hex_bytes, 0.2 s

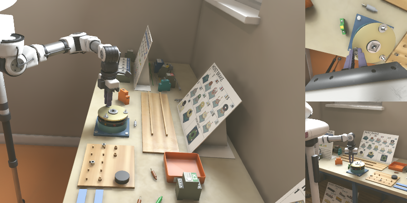R -136 583 1098, 0 100 0, 56 0 -83, 12. Base. Camera 684, 5 45 89, 99 -11 0

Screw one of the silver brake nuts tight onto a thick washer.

8017FB8018027FCD42E9D800800800
